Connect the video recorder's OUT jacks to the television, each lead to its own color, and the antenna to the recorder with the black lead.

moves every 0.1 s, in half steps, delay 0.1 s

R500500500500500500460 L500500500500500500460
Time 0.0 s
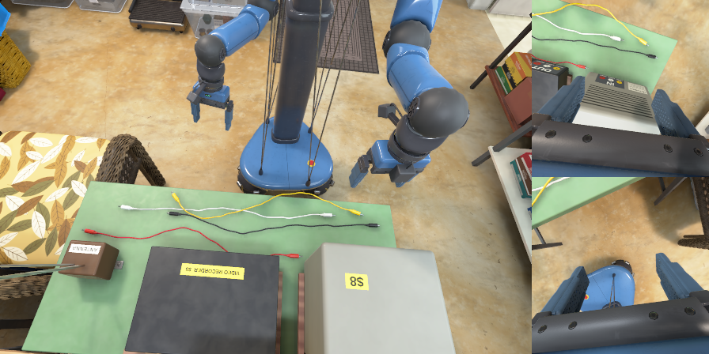C562 R466674388492597477403499526094e505628474 L569634319500600500600500503094e587600393

R500500500500500500460 L500500500500514500460
R500500500500498500460 L500498500500536500460
R500498500500496500500 L500498502500560500500
R500498500500496502500 L500500502500578500460
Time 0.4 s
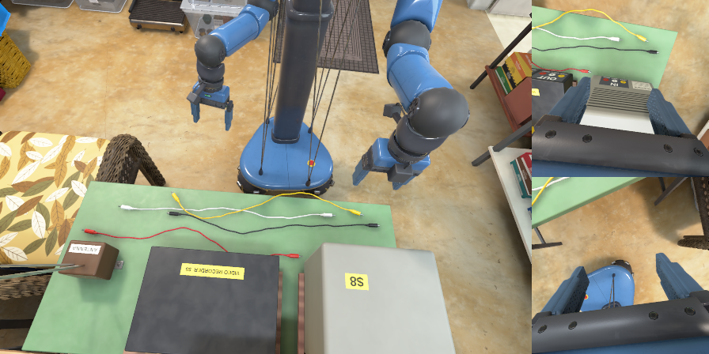C562 R466674388493597477403499525094e505628473 L569634319500600500597500477065e587600393

R500500502500496502500 L500500500500586500471
R502500502500496500500 L500500500500590500500
R502500500500496500460 L500498500500590500500
R500500500502496502466 L500500500500590500500
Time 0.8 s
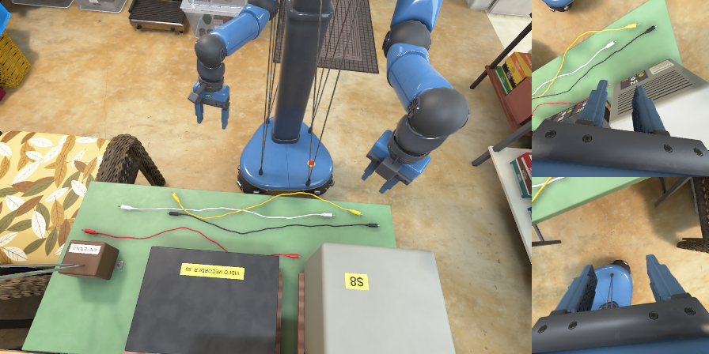C562 R467674389493597477402498521048e505628474 L569634319500600500554500416036e587600393

R500500500502496502500 L500500500500590500500
R500498500500496500500 L500500500500588500500
R500498500500496500500 L500498502500580500500
L500498502500566500500
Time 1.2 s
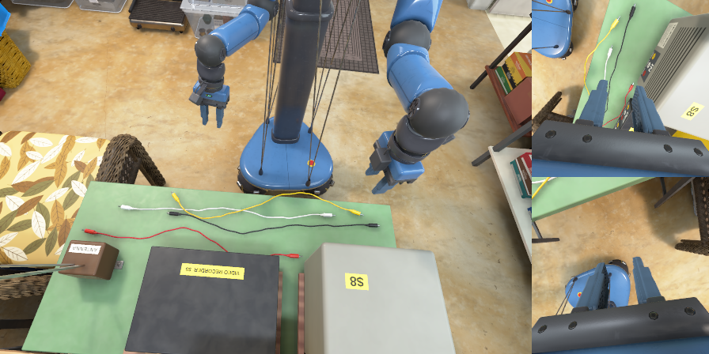C562 R466674388493597477402497519036e505628474 L569634319500600500500500400036e587599393

R492502485496502501500 L498504500498542498500
R477506460491510505500 L496510497497518495500
R458512438483516506500 L494516499495506493500
R438518425473518502500 L492518499493504489500
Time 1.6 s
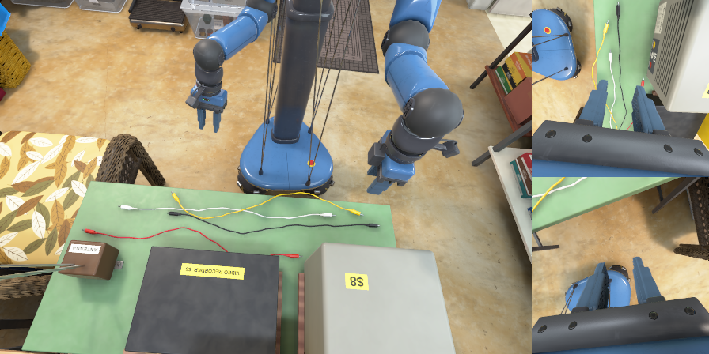C562 R462675380488595471403496525036e503629469 L568636319503600498480498402036e586600394

R424522427467516501500 L490520501494504487500
R414526435465514501500 L487524504494504485500
R409534455463512503500 L487526508494506483500
R407542475463512507500 L484526510492508483500
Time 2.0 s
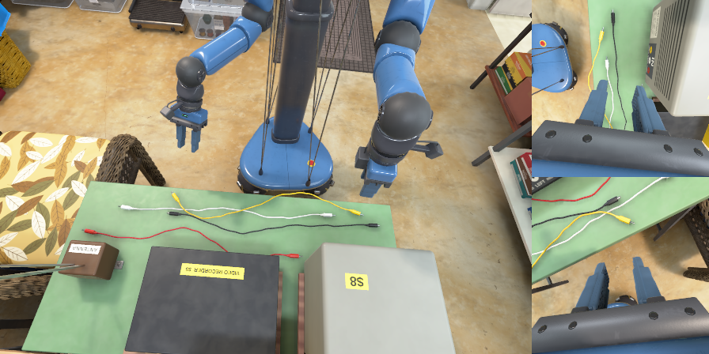C562 R443682366484585450407503536036e500630461 L565641320514599493475497403036e583602397

R407546489464512509500 L484526510490508482500
R408548495464514509500 L486528510493508481500
R406548493466516509500 L486528510493508479500
R403546486468518512500 L484530512491508479500
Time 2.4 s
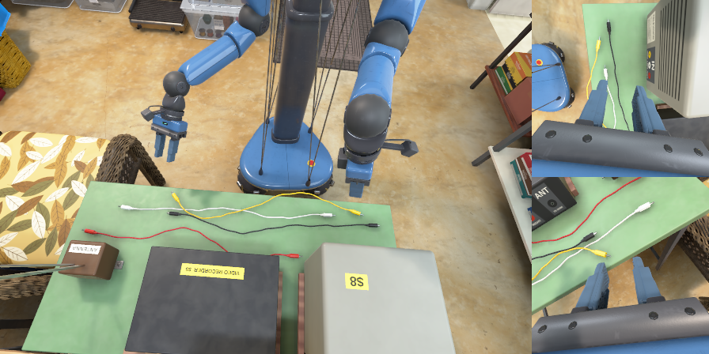C562 R423692364473568431410508543036e496630456 L562647322528595486469495405036e578605402

R403538474472524514500 L484530512491508477500
R407530459480528515500 L484528512491510477500
R419518442486532514500 L484528514491510479500
R435508428492534513500 L484528516491510479500
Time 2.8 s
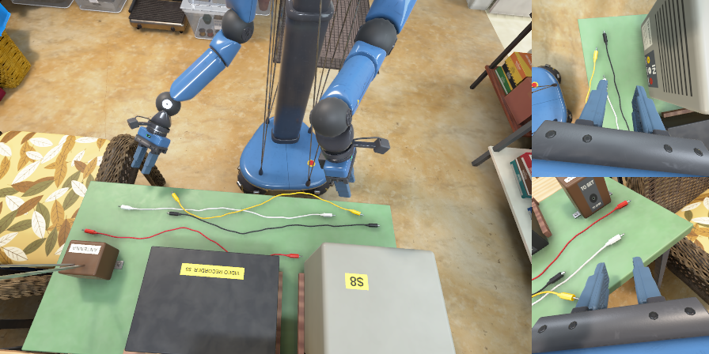C562 R403699355452552429420508559036e482628443 L558654325543587477461494408036e574608408

R456500423496536514500 L486526516491510479500
R476496426496536512500 L486526516491510479500
R493490436499536508500 L486526516493510479500
R506482446501538506500 L486524514493512481500
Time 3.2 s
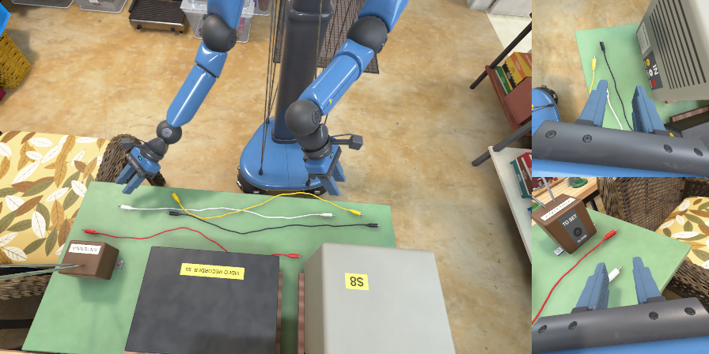C562 R397698339431545443438504578036e473621423 L555660328554577467453496412036e570609412

R515470462501538504500 L488520514493512481500
R520460475502538502500 L490520517493510481500
R522450487502538498500 L490518517492508483500
R523438497503536496500 L490516515492508485500
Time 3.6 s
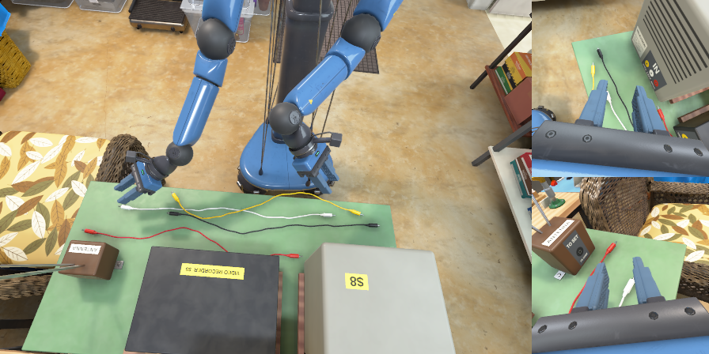C562 R401688332416544469466501594036e476615410 L552665332563565458445498416036e567610416

R523430509505536491500 L490514513494508487500
R524424519506534485500 L492512511495508489500
R523428523504528482500 L495508509495506491500
R520438527502522484500 L495508507497506493500
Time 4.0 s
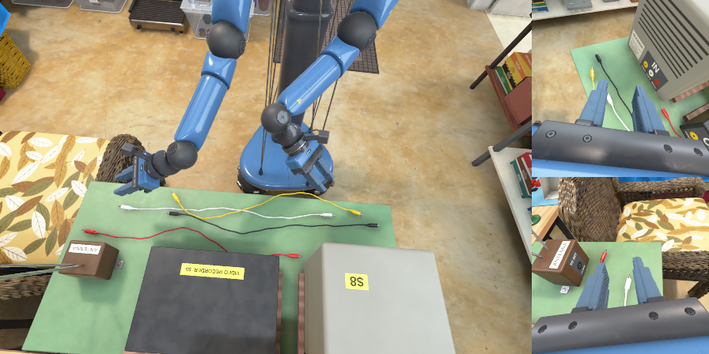C562 R406674335416553489487500599036e481619414 L551667334565559452441499419036e565611418

R513456520501514490500 L495504505499504496500
R505480511
R497494504500502500500 L500500500
R498500502
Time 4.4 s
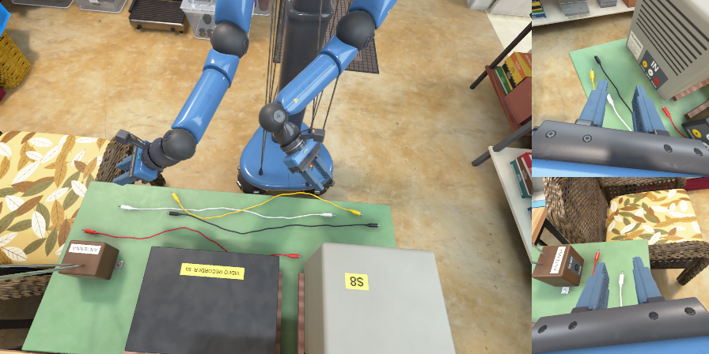C562 R408668338418558494493500600036e482620416 L550668335565558451439500420036e565611419

hold
hold
hold
R498496500
hold
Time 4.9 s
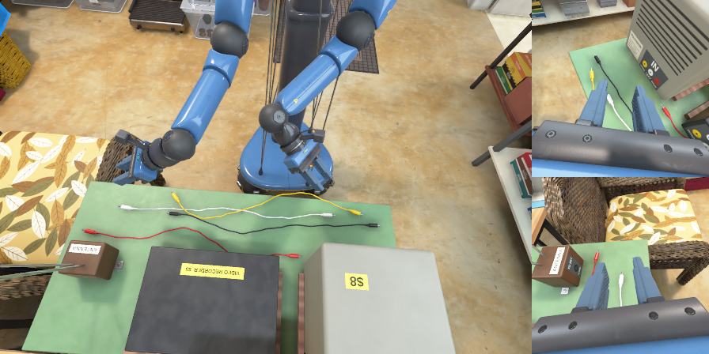C562 R408668338418557494493500600036e482620416 L550668335565558451440500420036e565611419

hold
hold
B501499500
B505498499
B511496497
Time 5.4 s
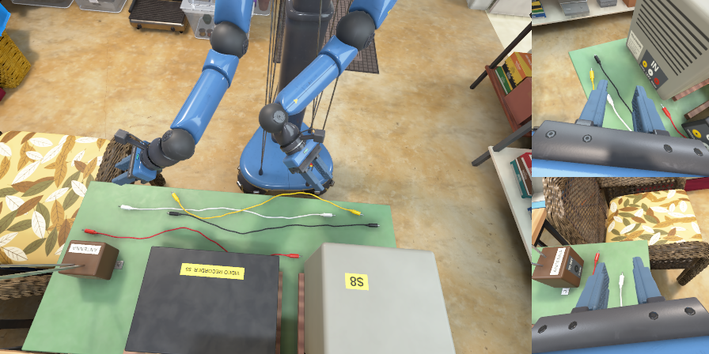C562 R407668338418557494493500600036e482620415 L550668334565558451439500420036e565611418

B517493495
B522491494
B526489493
B529488493
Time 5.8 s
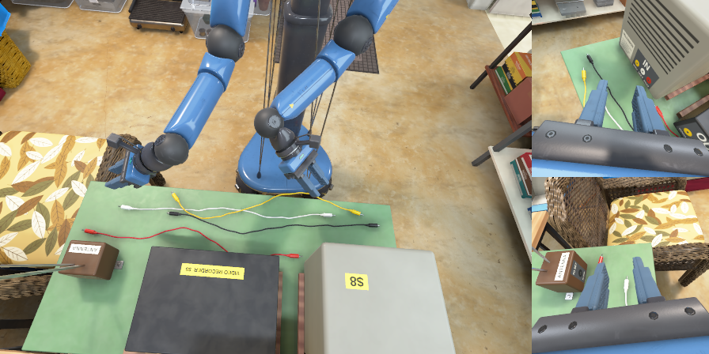C562 R402668332418557495495500600036e477620407 L545668326564558449438500421036e560611408

B531487492
B531487492
B530488492
B529489492
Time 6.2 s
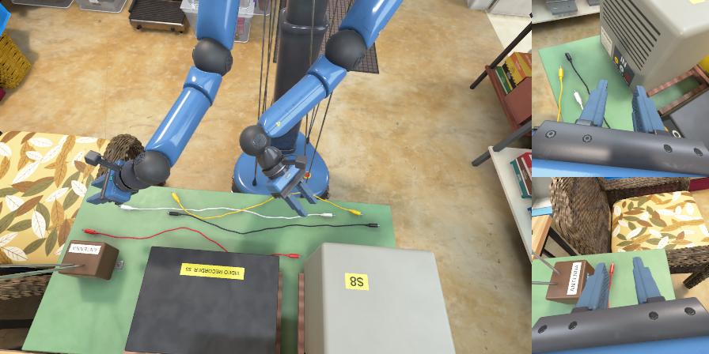C562 R393668321418557498497500600036e470620394 L535668312563558448436500423036e553611394

B526489493
B523490494
B518492495
B513495496
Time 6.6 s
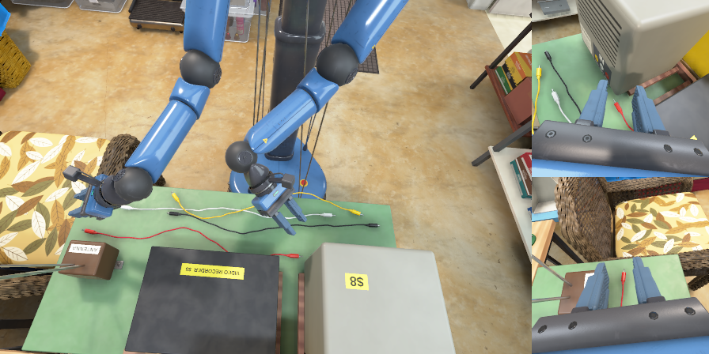C562 R386668313418557499499500600036e464620385 L528668301562558447435500424036e547611383

B507497498
hold
hold
hold
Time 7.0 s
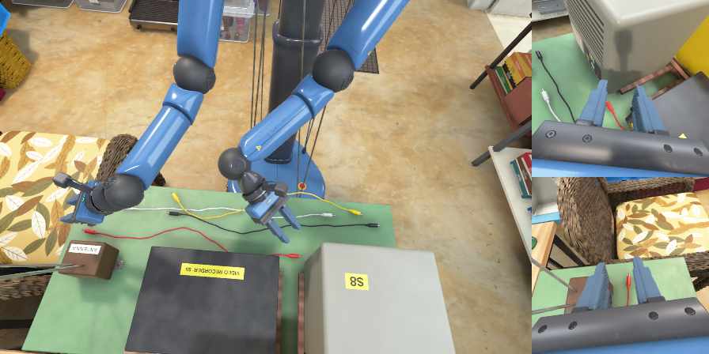C562 R384668311418557500500500600036e463620384 L526668298562558447434500425036e546611382

hold
hold
hold
R500502500 L500502500
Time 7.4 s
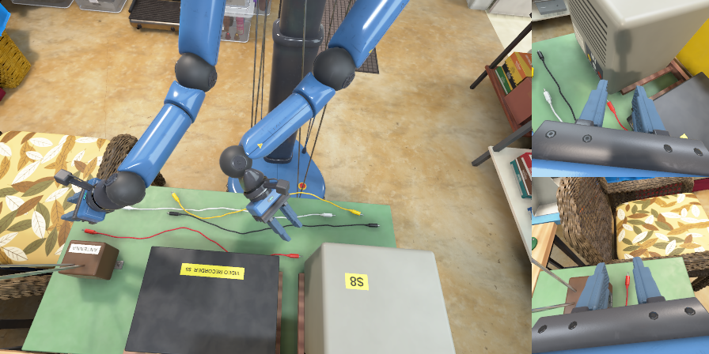C562 R384668312418557500500500600036e463620384 L526668299562558446434500425036e546611382

R500508500e500510500 L500508500e500510500
R502520502e500524500 L502522502e500524500
R502534502e500536500 L502534502e500536500
R500544500e500540498 L500544500e498538498
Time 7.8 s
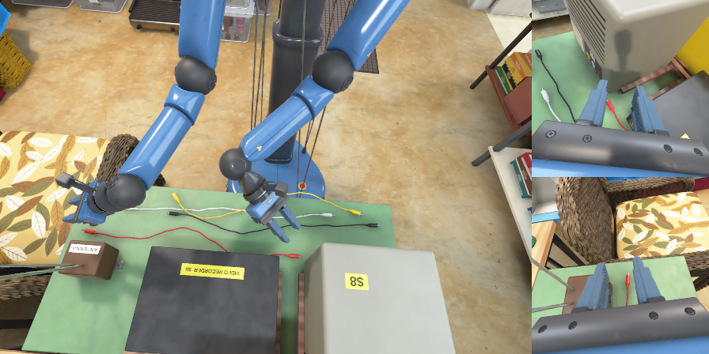C562 R384672312418557500500500600036e463624384 L526672299562558446434500425036e546615382

R498550498e498540498 L498550498e496538497
R498548498e498540498 L500548498e498538498
R500542500e500540500 L500542500e500540500
R502538502e500540500 L500538502e500540500
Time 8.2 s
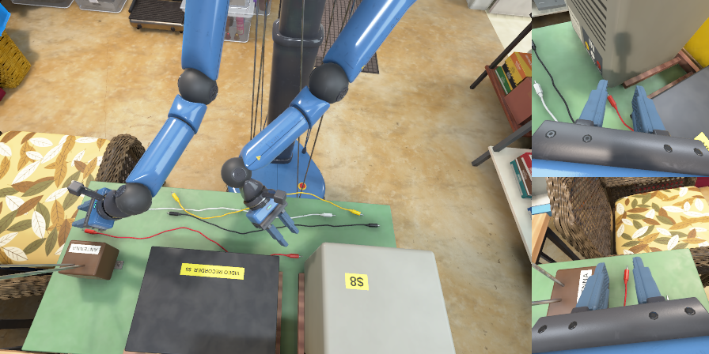C562 R384683311418557500500500600036e463633384 L526683299562558446434500425036e546624381

R502538502e500540500 L500538502e500540500
R500538500e500540500 L500538500e500540500
R500538500e500542500 L500538500e500542500
R500538500e500542500 L500538500e500542500
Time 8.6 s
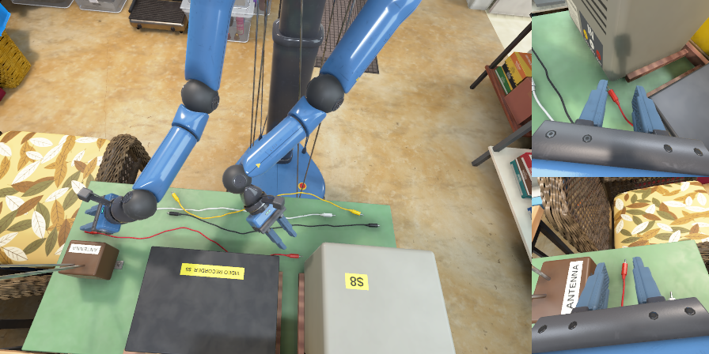C562 R384692312418557500500500600036e463642384 L526693299562558446434500425036e546633381

R500540500e500540500 L500540500e500542500
R500540500e500540500 L500540500e500540500
R500538502e500540500 L500538500e500540500
R500532502e502542502 L500532500e502542502
